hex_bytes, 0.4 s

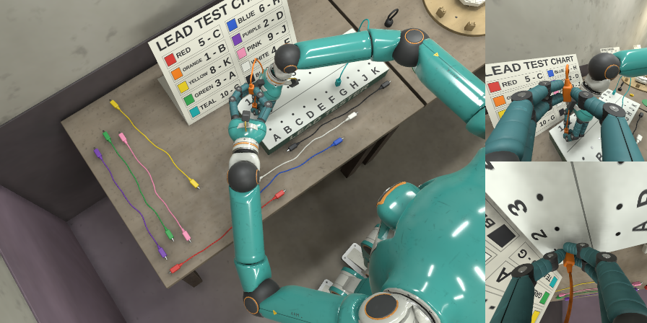R 34 1280 606, -33 94 -11, 29 -1 -96, 0, tips 0 -8 144, 12 4 144, -12 13 146. L 14 1069 542, 8 14 99, 100 0 -8, 8, tips 0 14 144, 12 -12 146, -12 -11 147. Base. Camera 1351, 0 95 32, 100 0 0

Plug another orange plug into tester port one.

80B8058458047ED7FCFFF800800800800800800800800800800800800800800800FFF800800800800800800800800800800800800
